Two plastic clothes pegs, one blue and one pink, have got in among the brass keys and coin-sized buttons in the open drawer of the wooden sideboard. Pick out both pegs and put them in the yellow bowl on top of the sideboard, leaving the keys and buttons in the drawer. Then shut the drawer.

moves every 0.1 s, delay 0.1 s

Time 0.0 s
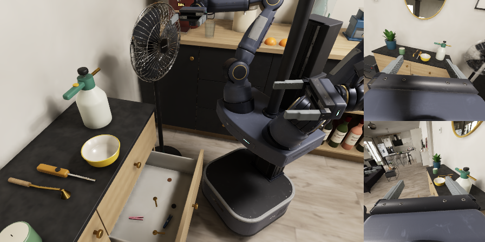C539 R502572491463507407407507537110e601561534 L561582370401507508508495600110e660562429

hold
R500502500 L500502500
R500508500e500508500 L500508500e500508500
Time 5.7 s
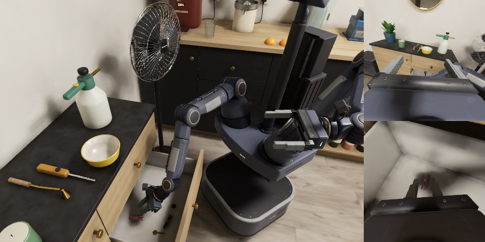C539 R447759392431571487480498598032e505655446 L561607369401507508508495600110e660587429

R492514499499505501500
R496506500
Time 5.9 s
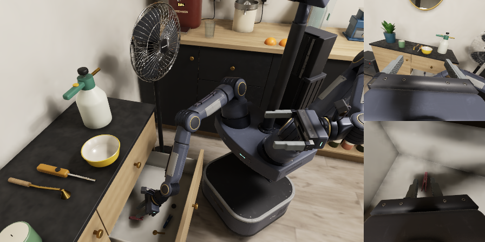C539 R445763391430571490486500599032e506662445 L561607369401507508508495600110e660587429

R499502500499501500500
hold
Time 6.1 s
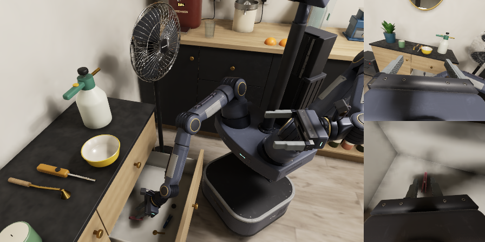C539 R444765391430571491487499599032e506666445 L561607369401507508508495600110e660587429

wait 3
R500498501
hold
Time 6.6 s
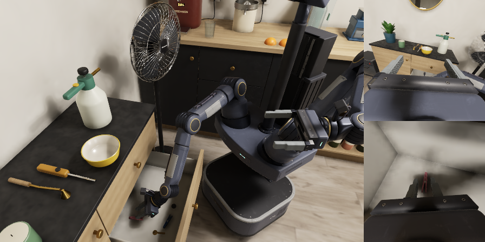C539 R444765391430571491487500599032e507665445 L561607369401507508508495600110e660587429

R500498501
hold
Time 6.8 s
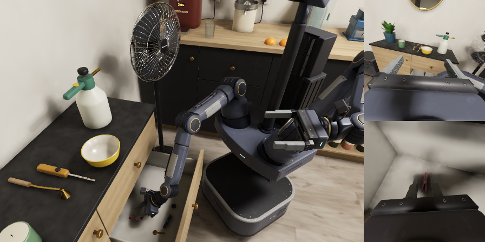C539 R444764391430571491487500599032e506665445 L561607369401507508508495600110e660587429

hold
R498503500
R496507500
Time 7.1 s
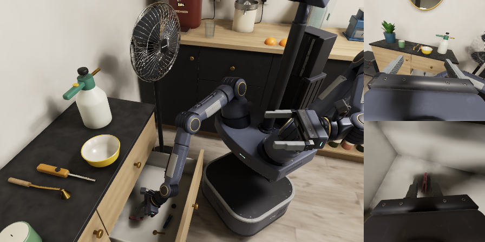C539 R444764391430571491487500599032e506665445 L561607369401507508508495600110e660587429

R494513500
R493516499
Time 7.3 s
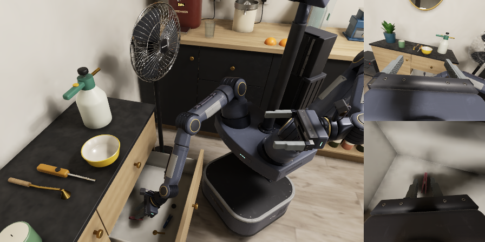C539 R443765391430571491487500599032e506667445 L561607369401507508508495600110e660587429

R493516499
R494513500
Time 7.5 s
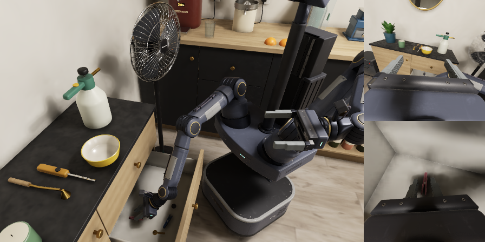C539 R442769391430571491487500599032e507672446 L561607369401507508508495600110e660587429

R496508500
R497505500500499500500
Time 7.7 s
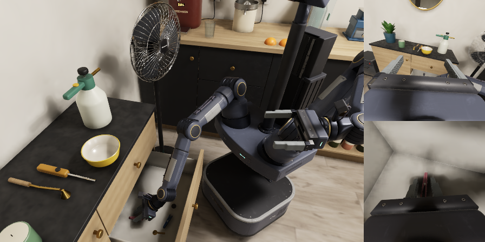C539 R440772390430571491487500599032e508677446 L561607369401507508508495600110e660587429

hold
hold
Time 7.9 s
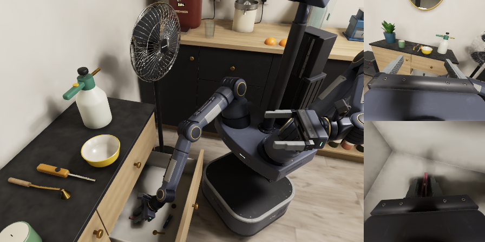C539 R439773390430571491487500599032e508679446 L561607369401507508508495600110e660587429

hold
R500499500500500500468
hold
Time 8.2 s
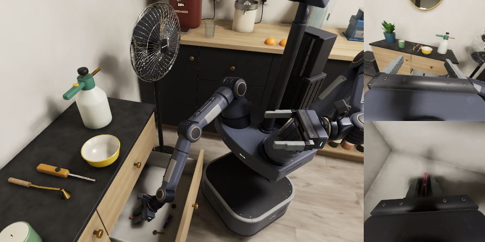C539 R439774390430571491487500599032e508679447 L561607369401507508508495600110e660587429

hold
R500499501
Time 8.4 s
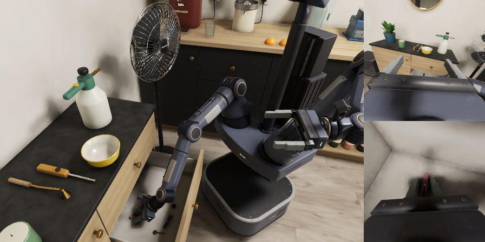C539 R439774390430571491487500599032e508679447 L561607369401507508508495600110e660587429

hold
hold
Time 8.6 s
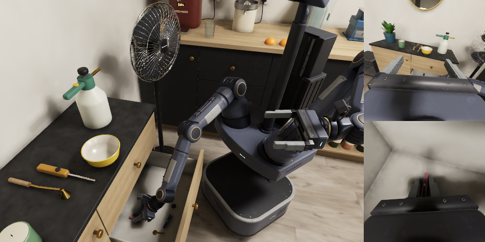C539 R439774390430571491487500599016e508679447 L561607369401507508508495600110e660587429

hold
hold
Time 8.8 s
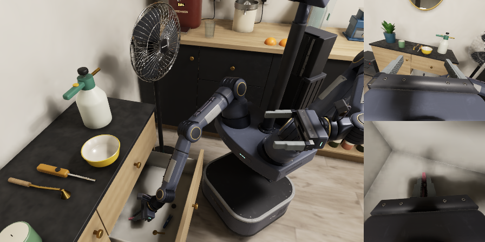C539 R439774390430571491487500599011e508679447 L561607369401507508508495600110e660587429

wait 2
R502492501
R504484501
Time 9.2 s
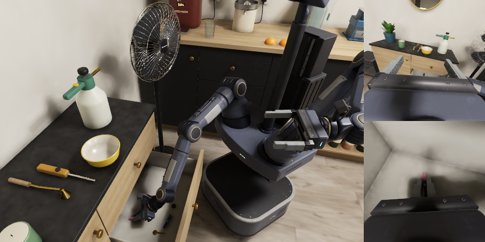C539 R439774390430571491487500599011e508679447 L561607369401507508508495600110e660587429

R507471500501499500500
R511462500
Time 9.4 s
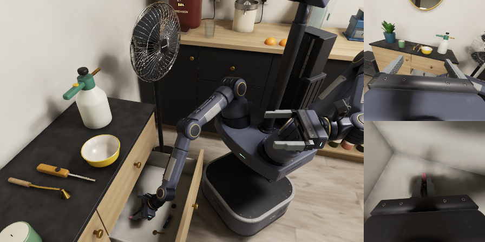C539 R440771390430571490486500599011e507675446 L561607369401507508508495600110e660587429

R514452499501499499500
R517448499501498499500e498443500
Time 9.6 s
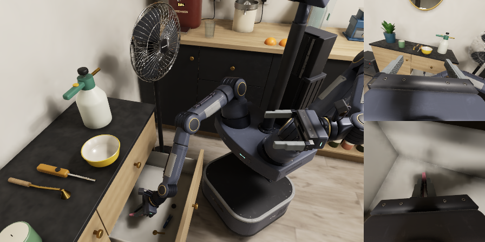C539 R442764390430571490485499599011e506666446 L561607369401507508508495600110e660587429

R518446498502498499500e502445502
R519446499502498499500e503448506
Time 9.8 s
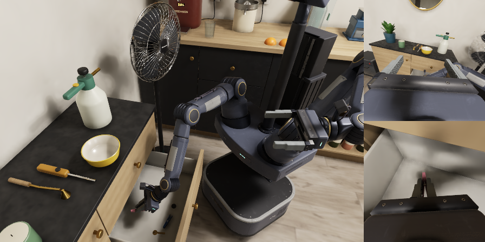C539 R446750390431572489484499599011e505654446 L561607369401507508508495600110e660587429

R518446499e505451508
R517446500501498498500
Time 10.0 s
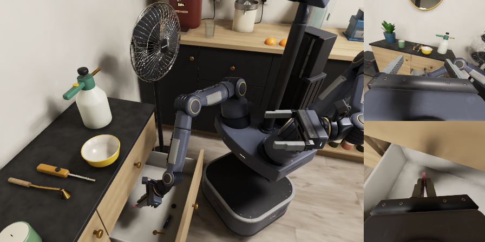C539 R450739390432572489482497598011e506643447 L561607369401507508508495600110e660587429

R515444501501498498500
R513445503501498498500
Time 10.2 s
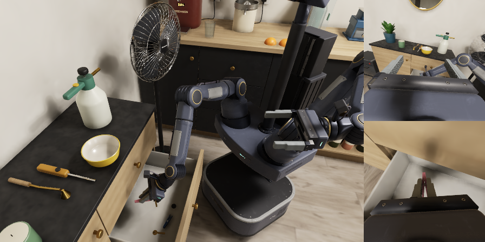C539 R453731389432573489481497598011e507633449 L561607369401507508508495600110e660587429

R512444503501497499500
R510444504501497499500
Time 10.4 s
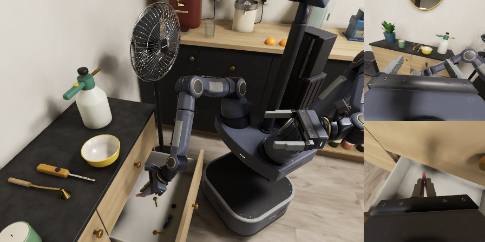C539 R455720390433574488480497598011e508624453 L561607369401507508508495600110e660587429

R508444506501497499500
R505445507500497499500
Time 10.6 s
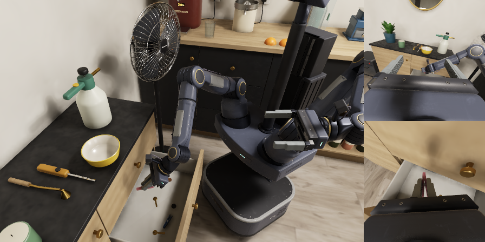C539 R458706391434574487477496597011e509616458 L561607369401507508508495600110e660587429

R503444508500497498500
R502444509500497498500
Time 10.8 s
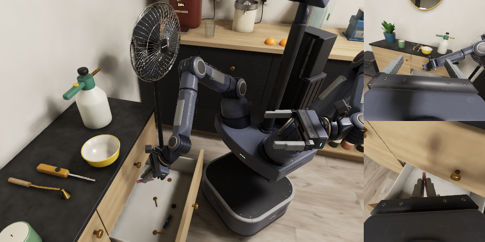C539 R459694392435575485474497597011e510609463 L561607369401507508508495600110e660587429

R500445509500497499500
R498446510500496499500
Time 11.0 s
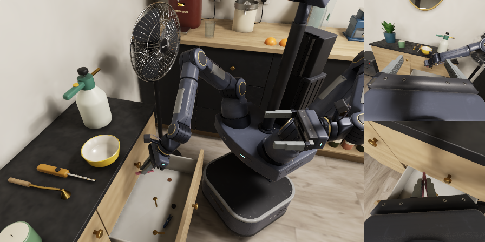C539 R459683394436575484472497596011e511603469 L561607369401507508508495600110e660587429

R494446510500496499500
R491444510500496499500
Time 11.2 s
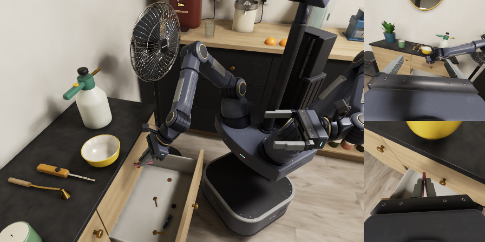C539 R459675395437576483470497595011e513598475 L561607369401507508508495600110e660587429

R489446509500496498500
R484447509500495498500
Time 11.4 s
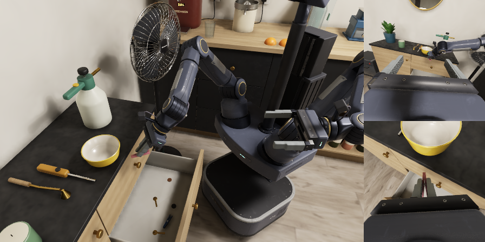C539 R457661398439576481467497594011e514595480 L561607369401507508508495600110e660587429

R476451508500495497500
R469459506500494497500
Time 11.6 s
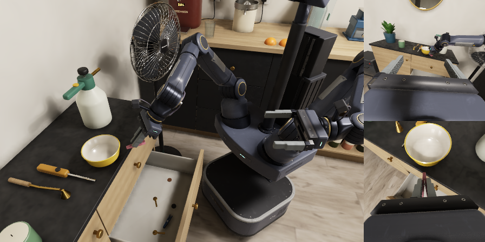C539 R453650399441578478463498593011e514594484 L561607369401507508508495600110e660587429

R461474501501494497500
R458489496501494497500
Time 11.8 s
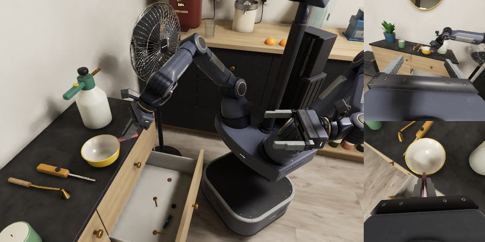C539 R446642400444579476459499591011e512595486 L561607369401507508508495600110e660587429

R463499492500495497500
R470501492500495498500
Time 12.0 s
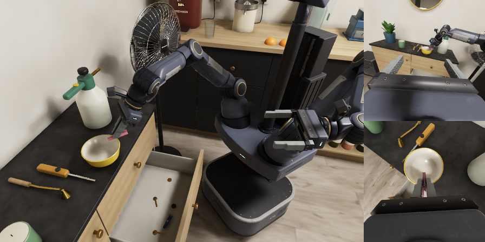C539 R437641399447581475456499590011e508600482 L561607369401507508508495600110e660587429

R479501493
R487501495500498500500
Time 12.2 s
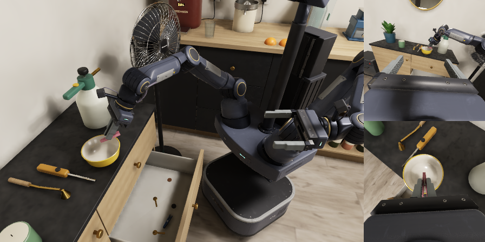C539 R431641397449582473453500588011e505605478 L561607369401507508508495600110e660587429

R494499496
hold
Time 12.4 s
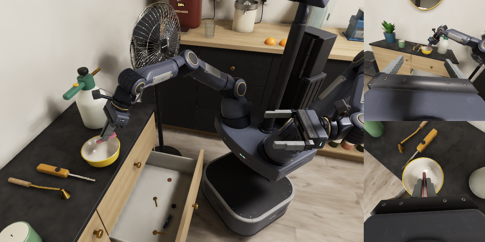C539 R429642396450582473452500588011e504608475 L561607369401507508508495600110e660587429

hold
hold
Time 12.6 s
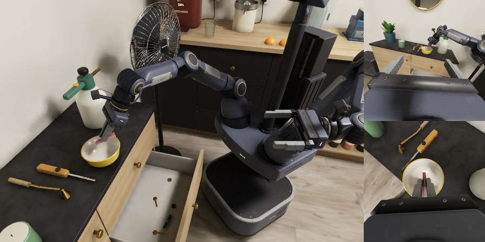C539 R429641396450582472452500587011e503609474 L561607369401507508508495600110e661587429

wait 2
R500504501
R499510501
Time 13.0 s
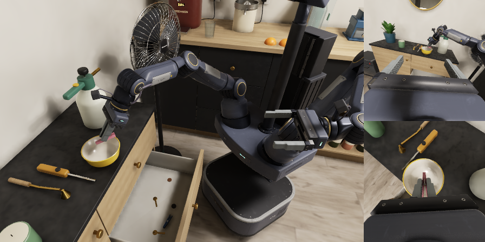C539 R429642396450582472452500588011e504609474 L561607369401507508508495600110e660587429

R497519500
R495525499
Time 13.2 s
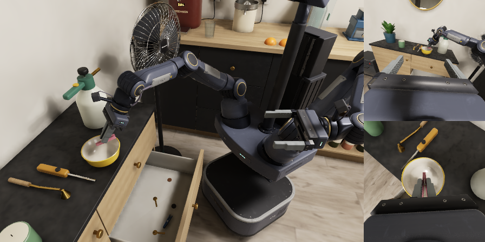C539 R428644396450582472452500588011e503609475 L561607369401507508508495600110e660587429

R494528498
R495524498
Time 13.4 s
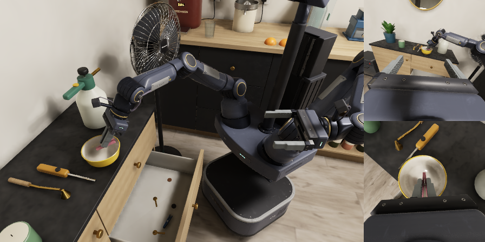C539 R427650395450582472452500588011e502610475 L561607369401507508508495600110e660587429

R496520499
R496516500
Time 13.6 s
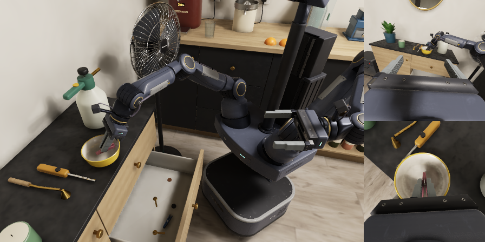C539 R426655394450582472452500588011e501612475 L561607369401507508508495600110e660587429

R497512499
R499507499500501499517
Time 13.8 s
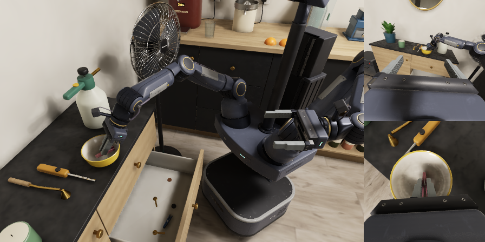C539 R425659394450582473452500588011e500613475 L561607369401507508508495600110e660587429

R500503500
R501501501499500500500
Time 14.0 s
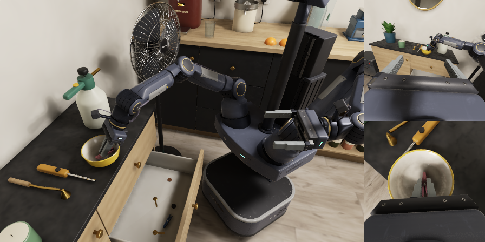C539 R425660394450582473452500588011e499615474 L561607369401507508508495600110e660587429

R501499501
hold
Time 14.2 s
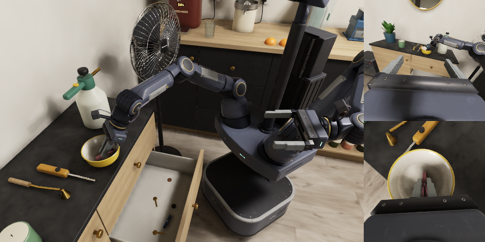C539 R425660394450582472452500588012e499615474 L561607369401507508508495600110e660587429

hold
hold
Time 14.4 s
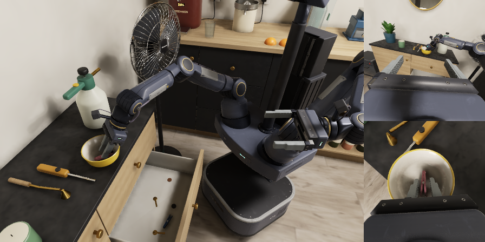C539 R425660394450582472452501588028e499614475 L561607369401507508508495600110e660587429

R500499501
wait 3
R503492501500499500500
R505482503500498501500
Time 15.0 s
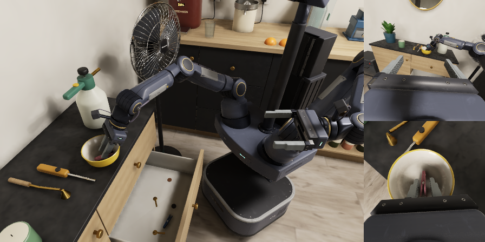C539 R425660394450582472452501588028e499614475 L561607369401507508508495600110e660587429

R510469505500496501500
R516461506499493501506
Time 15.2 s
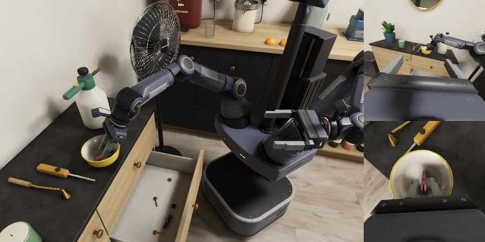C539 R426657394450582472451500587028e500613475 L561607369401507508508495600110e660587429

R524460508499489502500
R530465510498485502500
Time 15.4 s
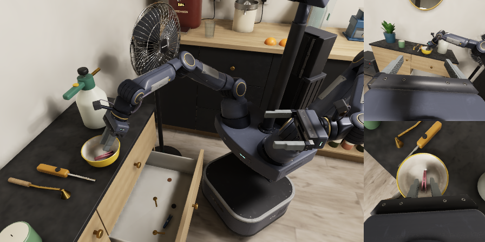C539 R428651395450582470448500586028e501609478 L561607369401507508508495600110e660587429

R535478511498482502500e509476539
R536495509499480502500e508482538
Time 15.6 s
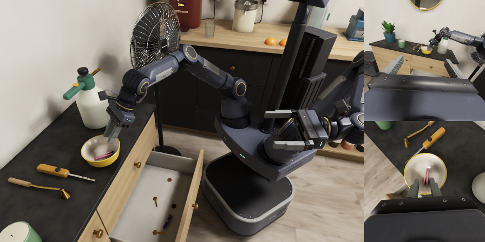C539 R435642397453580463439500579028e503604485 L561607369401507508508495600110e660587429

R535511507499480501500
R535521505499480501500
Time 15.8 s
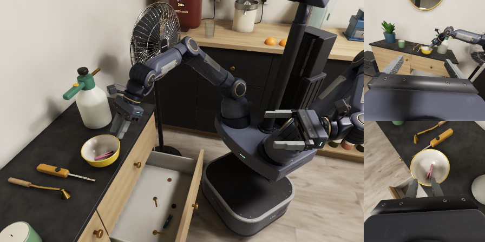C539 R442640399457579456428500570034e505600493 L561607370401507508508495600110e660587429

R534531504499481501500
R532538502499481500500
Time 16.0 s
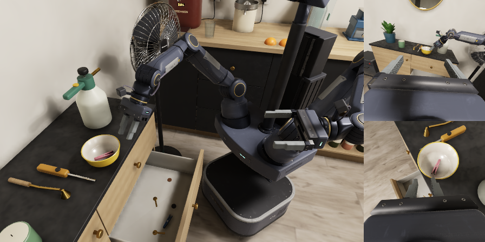C539 R449644400463578450419499559034e505599500 L561607369401507508508495600110e660587429

R529546501499483500500
R526550499499485500500
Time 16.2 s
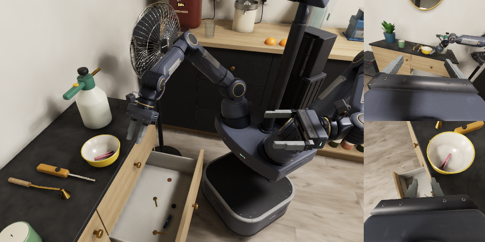C539 R456652400469578445412499548034e504599505 L561607369401507508508495600110e660587429

R524553498500487500500
R520554498500489500500
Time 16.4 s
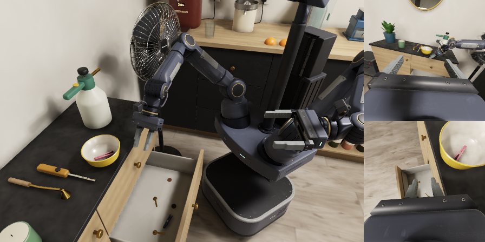C539 R460660400474577442408499540034e501602507 L561607370401507508508495600110e660587429

R517555498500491500500
R515554497500493500500
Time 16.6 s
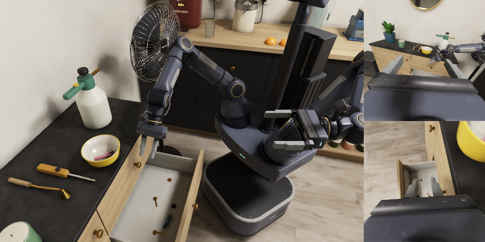C539 R465674400480577440405499530034e498606507 L561607369401507508508495600110e660587429

R514555497500495500500
R513554496500496500500
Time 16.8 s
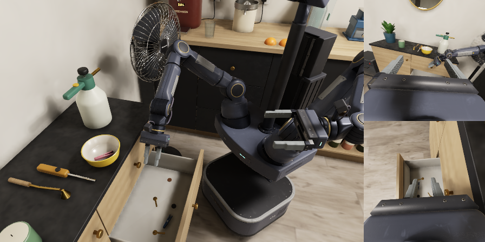C539 R468685399483577439403499525034e495610505 L561607370401507508508495600110e660587429

R512555496
R511555496500498500500e497511468
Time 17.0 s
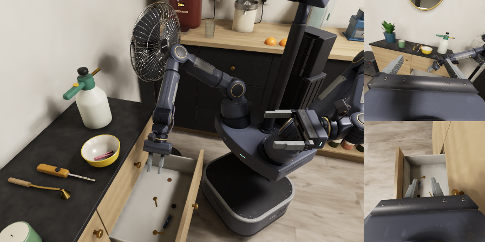C539 R470694398485577438403499523034e493614502 L561607369401507508508495600110e660587429

R511554495e503506458
R511556495e511503444
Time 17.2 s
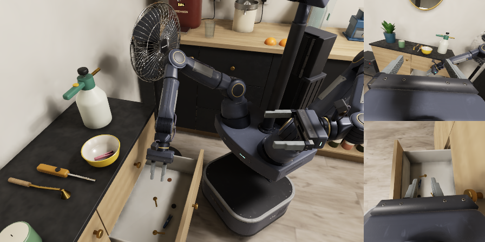C539 R473708397486577438402499521034e492617496 L561607370401507508508495600110e660587429

R511556495501501500500e521502429
R509553496501502500500e526509427
